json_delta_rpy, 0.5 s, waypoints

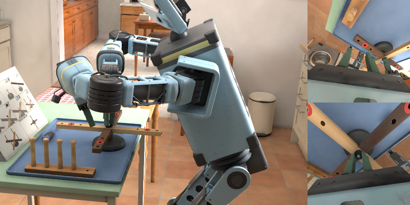R 375 4 108, 0 1 -100, -55 -83 -1, 20. L 403 210 189, -31 -14 -94, 41 -91 1, 42. Base. Camera 46 1662 759, 8 -95 -32, -99 -10 4

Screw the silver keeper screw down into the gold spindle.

{"right": {"position": {"x": 0.1, "y": 0.0, "z": 0.6}, "rotation": {"roll": -0.5, "pitch": -0.1, "yaw": 60.8}}, "left": {"position": {"x": -0.2, "y": -0.3, "z": -0.1}}, "base": {"forward": -0.1, "left": -0.1, "turn_left": 0.0}}
